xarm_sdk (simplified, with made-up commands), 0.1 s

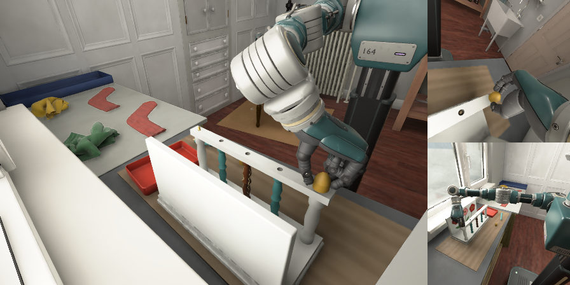R 625 62 212, -1 1 -100, -63 77 1, 27, tips 16 26 124, 25 68 126, 6 67 126, -10 43 56, -22 42 51. Base. Camera 952 134 484, -59 -59 -55, -68 73 -5
arm.set_servo_cartesian([624.8, 62.4, 212.1, 179.2, 0.0, -140.8])
arm.set_gripper_position(235)
arm.move_thumb(15.8, 25.9, 124.2)
arm.move_index(25.2, 68.0, 126.2)
arm.move_middle(5.9, 66.8, 125.7)
arm.move_ring(-10.0, 43.0, 55.6)
arm.move_little(-21.8, 41.6, 51.0)
base.move(0.0, 0.0, 0.0)

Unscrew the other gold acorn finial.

arm.set_servo_cartesian([624.6, 62.3, 212.0, 179.3, -0.1, -140.8])
arm.set_gripper_position(276)
arm.move_thumb(15.4, 23.7, 124.2)
arm.move_index(24.9, 70.3, 125.7)
arm.move_middle(5.8, 70.3, 124.7)
arm.move_ring(-10.0, 41.3, 60.4)
arm.move_little(-21.3, 39.9, 55.8)
base.move(-0.1, 0.1, 0.0)
